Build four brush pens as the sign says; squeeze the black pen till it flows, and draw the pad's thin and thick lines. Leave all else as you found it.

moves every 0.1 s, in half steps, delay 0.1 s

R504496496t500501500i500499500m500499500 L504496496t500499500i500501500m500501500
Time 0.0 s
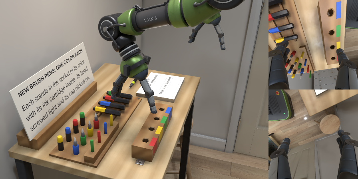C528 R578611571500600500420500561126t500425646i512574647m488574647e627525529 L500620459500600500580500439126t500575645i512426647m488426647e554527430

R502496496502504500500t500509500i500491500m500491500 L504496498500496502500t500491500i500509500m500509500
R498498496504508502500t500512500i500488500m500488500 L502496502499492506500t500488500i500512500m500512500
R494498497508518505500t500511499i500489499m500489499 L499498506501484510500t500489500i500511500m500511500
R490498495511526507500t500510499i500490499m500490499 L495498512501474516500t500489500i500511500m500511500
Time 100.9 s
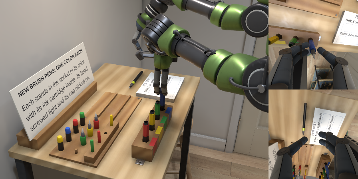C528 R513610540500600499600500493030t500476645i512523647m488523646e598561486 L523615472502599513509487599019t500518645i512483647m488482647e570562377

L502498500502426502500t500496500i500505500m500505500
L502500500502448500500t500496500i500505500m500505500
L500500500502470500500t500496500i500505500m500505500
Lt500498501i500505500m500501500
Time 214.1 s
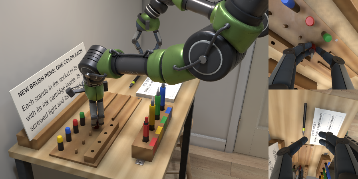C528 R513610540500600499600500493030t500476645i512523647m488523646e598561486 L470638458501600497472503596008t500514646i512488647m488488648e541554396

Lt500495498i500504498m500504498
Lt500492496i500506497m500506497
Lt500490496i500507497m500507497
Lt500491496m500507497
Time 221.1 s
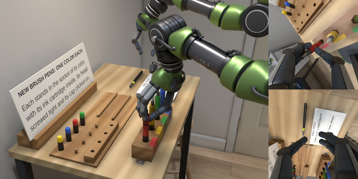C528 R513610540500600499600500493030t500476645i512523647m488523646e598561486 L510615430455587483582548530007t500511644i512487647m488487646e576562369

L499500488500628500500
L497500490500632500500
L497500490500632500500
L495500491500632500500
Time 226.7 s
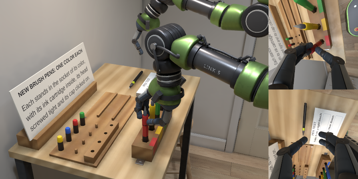C528 R513610540500600500600500493030t500476645i512523647m488523646e598561486 L510615428472587540551549429008t500513645i512491647m488484647e584561364

L492500495498632502500t500491496i500507497m500510496
L490500499500632500500t500490496i500508497m500511496
L492500501500632500500
L492500503500632502500m500512496
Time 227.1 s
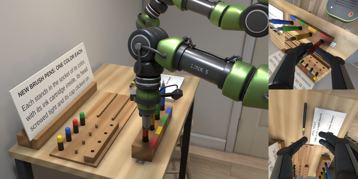C528 R512610540500600500600500493030t500476645i512523647m488523646e598561486 L508615428511587548482549415007t500513645i512492647m488485647e578562370

L494500503500632502500i500507497
L495500506500630502500
L497500506500620502500
L497500506500606502500t500493498i500505498m500509497
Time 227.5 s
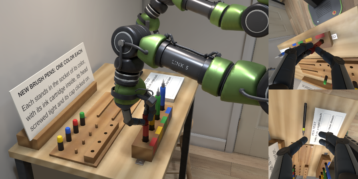C528 R512610540500600500600500493030t500476645i512523647m488523646e598561486 L508615429541587526426549454007t500513645i512492647m488485647e570562375

L500500504500582500500t500497499i500502499m500503499
L502500502500554500500t500501500i500499500m500499500
L502500500500518500500t500502500i500498500m500498500
L502498496500482500500t500503500i500497500m500497500
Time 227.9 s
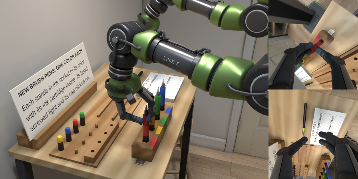C528 R512610540500600499600500493030t500476645i512523647m488523646e598561486 L507615429548588508414548485011t500515645i512490647m488483648e567562378

L505498492502446500500t500504500i500496500m500496500
L505498490502418500500t500507500i500489500m500494499
L507498491500396500500t500504500i500491500m500497499
L509498491500380500500i500494500m500500499
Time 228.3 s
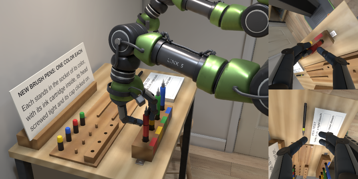C528 R513610540500600499600500493030t500476645i512523647m488523646e598561486 L508615429540587528428549450023t500521645i512482647m488478647e571562375

L511500491500372500500i500498500m500502500
L513500493500370500500
L512500495500368498500
L512500499500368498500
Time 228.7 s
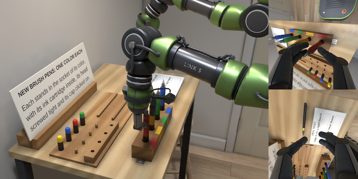C528 R513610540500600499600500493030t500476645i512523647m488523646e598561486 L509615428507587548487549414024t500521645i512480647m488480647e580562369

L510500501500368500500
L510498503500368500500
L510498503500368500500
L508498505502368498500
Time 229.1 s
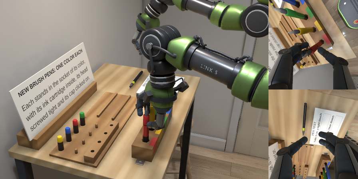C528 R513610540500600500600500493030t500476645i512523647m488523646e598561486 L510615429469587538555549432024t500521645i512480647m488480647e584561364

L508500505502368498500
L505500507500368498500
L503500508500368498500
L501498510500370500500t500496500i500505500m500505500
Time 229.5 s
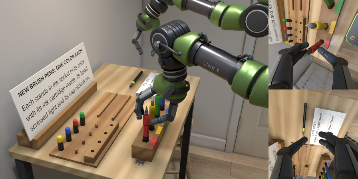C528 R513610540500600500600500493030t500476645i512523647m488523646e598561486 L510615430451587503587549495024t500521645i512480647m488480647e580561365

L501500508502380500500t500495500i500506500
L499498506502394500500t500495500i500506500m500506500
L500498504502418498500t500495500i500506500m500506500
L500498502500446498500t500498500i500506500m500506500
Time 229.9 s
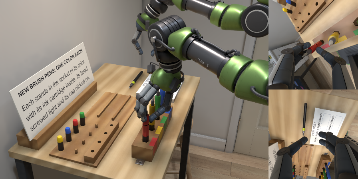C528 R512610540500600499600500493030t500476645i512523647m488523646e598561486 L510615431458587474574549547014t500516646i512485647m488485647e576562370

L502500498500482500500t500501500i500506500m500501500
L503500494500518500500t500496499i500502499m500503499
L505500492500554500500t500492497i500504497m500506497
L505500490500580500500t500490496i500505497m500507497
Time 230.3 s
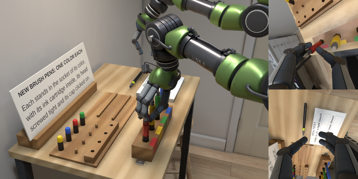C528 R512610540500600499600500493030t500476645i512523647m488523646e598561486 L510615431460588474573548548010t500515645i512488647m488487647e575562371

L505500488500604502500t500492497
L503500486500620502500i500506498
L501500486500628502500
L499500488500632500500
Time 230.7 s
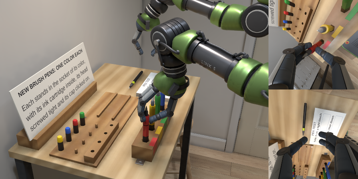C528 R513610540500600499600500493030t500476645i512523647m488523646e598561486 L510615429451587506587549489008t500514645i512488647m488487647e581561365

L497500490500632500500
L495500491500632500500m500507497
L495500491500632502500t500492497i500507497m500508497
L493500493500632502500t500491497
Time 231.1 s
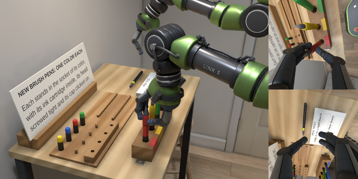C528 R513610540500600499600500493030t500476645i512523647m488523646e598561486 L509615428472587540551549429008t500513645i512488647m488488647e584561365

L492500497500632502500t500490497i500508497m500509497
L490500499498632502500
L492500501498632502500
L492500503500632502500i500509497m500510496
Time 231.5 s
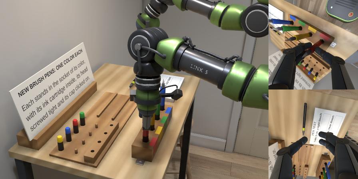C528 R512610540500600500600500493030t500476645i512523647m488523646e598561486 L508615428510587548482549415008t500513645i512488647m488487647e578562370

L494500503500632502500
L495500506500630502500
L497500506500620500500
L499500506500606500500t500494497i500507497m500507497
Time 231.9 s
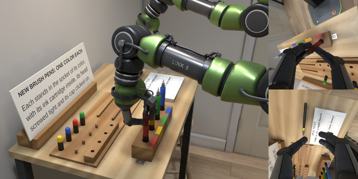C528 R512610540500600500600500493030t500476645i512523647m488523646e598561486 L508615429541588525426548454007t500513645i512488647m488488647e570562375

L500500504500582500500t500498499i500502499m500503499
L500498504502558500500t500501500i500499500m500499500
L502500500502530500500t500502500i500498500m500498500
Lt500503500i500497500m500497500
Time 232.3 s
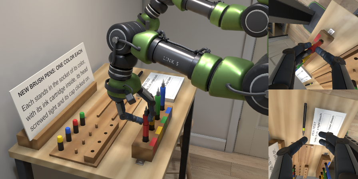C528 R512610540500600499600500493030t500476645i512523647m488523646e598561486 L507615430548587507413548488011t500514645i512486647m488486647e566562378

L502500498500502500500t500504500i500496500m500496500
Lt500507500i500493499m500493499
Lt500505500i500495499m500495499
Li500497500m500498500
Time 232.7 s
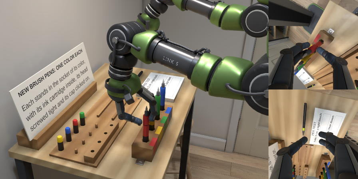C528 R513610540500600499600500493030t500476645i512523647m488523646e598561486 L507616430548587506413549489023t500521645i512481646m488480646e566562378

L502498498500498500500t500500501
L502496498500486500500
L502494496500470500500
L505496494500444500500
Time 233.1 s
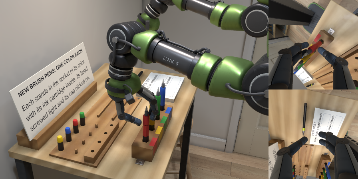C528 R512610540500600499600500493030t500476645i512523647m488523646e598561486 L507615430548587509414549484024t500521646i512479647m488480647e567562378

L507498491500420500500
L509500491500396500500
L509498491500380500500
L509500491500372500500
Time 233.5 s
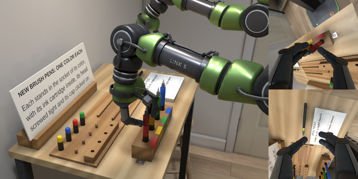C528 R512610540500600499600500493030t500476645i512523647m488523646e598561486 L508615429537587532433549443024t500521646i512480647m488480647e571562375

L511500493500370500500
L512500495500368500500
L512498499500368500500
L510498501500368500500
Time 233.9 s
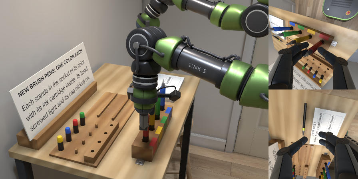C528 R513610540500600499600500493030t500476645i512523647m488523646e598561486 L509615429497587549505549413024t500521646i512480647m488480647e581561367

L510500503500368500500
L510500503500368498500
L508500505502368498500
L508500505500368498500
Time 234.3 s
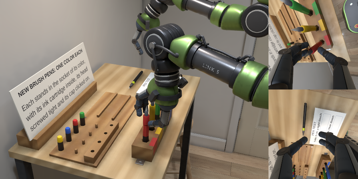C528 R513610540500600500600500493030t500476645i512523647m488523646e598561486 L510615429465587534562549438024t500521646i512480647m488480647e583561364

L505500507500368500500
L503498508500368500500
L501498510502370500500t500495500i500505500m500505500
L501500508502380498500t500494500i500506500m500506500
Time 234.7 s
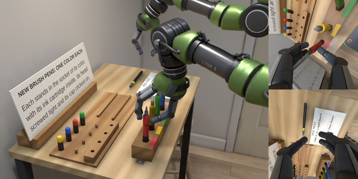C528 R512610540500600500600500493030t500476645i512523647m488523646e598561486 L510615430451587498587549503023t500520646i512480647m488480647e580561365

L501498506502394498500t500494500i500506500m500506500
L500498504500418500500t500494500i500506500m500506500
L500498500500446500500t500500499i500506500m500501500
L502498498500484500500i500506499m500501499
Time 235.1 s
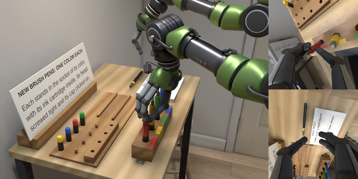C528 R512610540500600499600500493030t500476645i512523647m488523646e598561486 L510615431462587470569549554012t500515646i512486647m488485648e575562371

L504500496502518500500t500500499i500507499
L505500492500552500500i500507499
L505500490500580500500t500499500i500501499m500502499
L505500488500604500500t500495498i500503498m500505498
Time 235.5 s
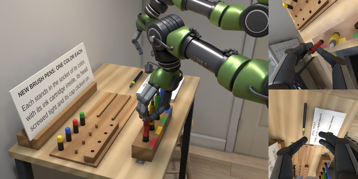C528 R513610540500600499600500493030t500476645i512523647m488523646e598561486 L510615431456587479579549537011t500517646i512491647m488485647e576562369

L503500486500620500500t500491496i500505497m500508497
L501500486500628502500t500489495i500508496m500509497
L499500488500632502500t500494498i500506498m500505499
L497500490500632500500
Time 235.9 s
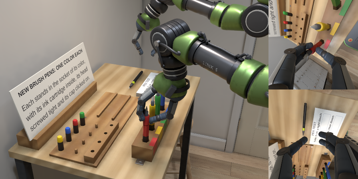C528 R513610540500600499600500493030t500476645i512523647m488523646e598561486 L510615429454587516582549472008t500514644i512491646m488487646e582561364

L495500491500632500500i500506498m500506498
L495500491498632500500t500493498i500507497
L495500493498632502500t500491497i500508497m500507497
L492500495500632502500m500508497
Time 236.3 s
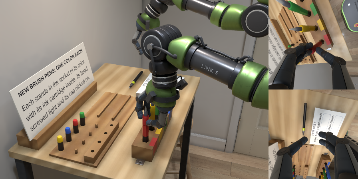C528 R513610540500600499600500493030t500476645i512523647m488523646e598561486 L509615428481587545535549420008t500514644i512491647m488487647e583561366

L490500499500632502500i500508496
L492500501500632502500
L492498503500632502500
L494498503500632502500
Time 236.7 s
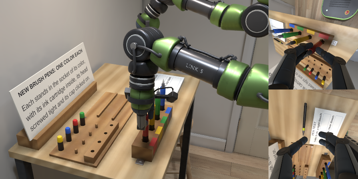C528 R512610540500600500600500493030t500476645i512523647m488523646e598561486 L508615429520587545465549420008t500514644i512492646m488487647e576562371

L493498505500630500500
L497500506500622500500t500493498i500506498m500506498
L497500506500606500500t500496499i500504499m500504499
L500500504500582502500t500499500i500501500m500501500
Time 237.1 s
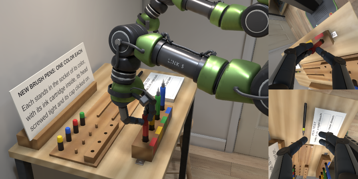C528 R512610540500600500600500493030t500476645i512523647m488523646e598561486 L508615429545587518419549467008t500514645i512491647m488487647e568562376

L502498504500554502500t500501500i500500499m500499500
L504498500500518500500t500502500i500498500m500498500
L502498496502482500500t500503499i500497499m500497499
L503498492502446500500t500504500i500496500m500496500
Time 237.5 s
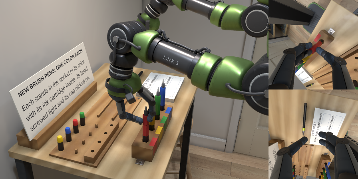C528 R513610540500600499600500493030t500476645i512523647m488523646e598561486 L508615430547587510414548482013t500517645i512489647m488484647e567562377

L505498490500418500500t500506501i500491500m500495500
L507498489500396500500t500504501
L509498491500380500500t500501501m500498500
L511500491500372500500i500498500
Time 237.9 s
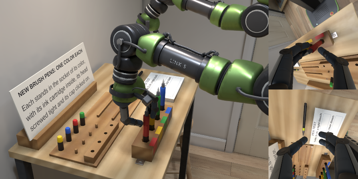C528 R512610540500600499600500493030t500476645i512523647m488523646e598561486 L508615429533587535439549437024t500522645i512481647m488480647e573562373

L513500493500368500500
L512500495500368500500
L510500497500368500500
L510500501500368500500
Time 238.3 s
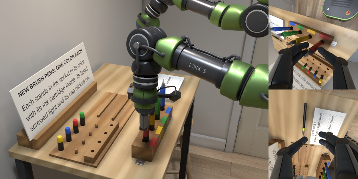C528 R513610540500600499600500493030t500476645i512523647m488523646e598561486 L509615429497587548505549413023t500521646i512480647m488480647e581561367

L510498503500368498500
L510500503502368498500
L508498505502368500500
L507500507500368500500
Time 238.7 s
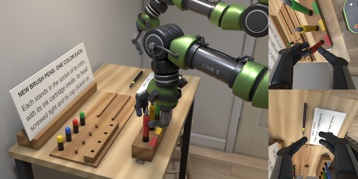C528 R513610540500600500600500493030t500476645i512523647m488523646e598561486 L510615429465587535562549438023t500521646i512480647m488480647e583561364

L507500509500368498500
L503500508500368498500
L501498508502370500500t500495500i500504500m500505500
L501498506502380500500t500494500i500505500m500506500
